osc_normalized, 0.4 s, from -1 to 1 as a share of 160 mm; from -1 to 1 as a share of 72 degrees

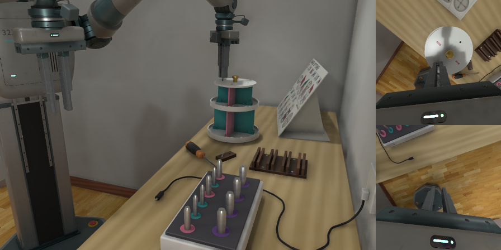R 552 -56 272, 0 0 -100, 6 -100 0, 22. L 382 615 244, 0 0 -100, 98 -18 0, 8. Base. Camera 1252 -256 456, -74 59 -32, 63 78 -1

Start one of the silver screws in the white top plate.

[0.000, 0.000, 0.000, 0.000, 0.000, 0.000, 0.66, 0.001, 0.001, -0.052, 0.000, 0.000, 0.000, 1.00, 0.000, 0.000, 0.000]
